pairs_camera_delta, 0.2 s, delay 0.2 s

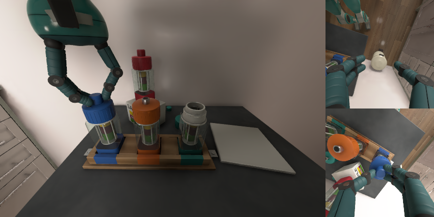R -132 -27 217, 0 87 50, -84 27 -47, 14, tips 0 -16 144, 12 15 146, -12 14 146. L -344 -3 65, -1 90 43, -97 10 -22, 65, tips 0 41 145, 12 -40 147, -12 -40 147. Base. Head -22 30. Camera 258, 0 -87 -50

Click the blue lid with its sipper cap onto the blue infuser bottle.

R: position x=+1 y=-7 z=-4 rotation rx=-0.1 ry=+0.0 rz=+0.0 grip=-14 thumb thumb_x=+0 thumb_y=+10 thumb_z=-4 index index_x=+0 index_y=-8 index_z=-2 middle middle_x=+0 middle_y=-7 middle_z=-3 | L: position x=+0 y=-1 z=+0 rotation rx=+0.1 ry=+0.0 rz=+0.0 grip=+1 thumb thumb_x=+0 thumb_y=+1 thumb_z=+0 index index_x=+0 index_y=+0 index_z=+0 middle middle_x=+0 middle_y=+0 middle_z=+0 | base forward=+0 left=+0 turn_left=+0.0 | head pan=+0.1 tilt=+0.0
